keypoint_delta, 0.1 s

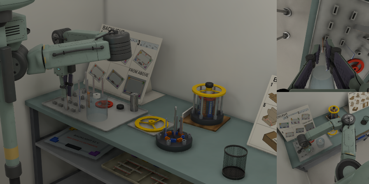R -297 743 1828, 0 100 0, 44 0 90, 13. Camera 827, 1 37 93, 100 -2 0

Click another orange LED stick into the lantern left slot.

R500500500506500511494500488
